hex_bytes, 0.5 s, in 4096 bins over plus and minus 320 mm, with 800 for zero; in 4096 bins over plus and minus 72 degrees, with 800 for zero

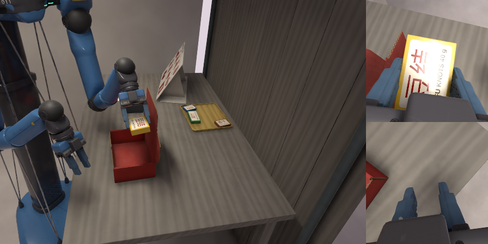R -306 689 694, 38 90 -20, -46 -1 -89, 34. L -123 574 829, 30 73 -61, -94 11 -33, 68. Base. Camera 843, 4 56 83, 100 -8 0

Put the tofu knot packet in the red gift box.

800800800800800800A3B50888E9C275B72B7D74D2800800800
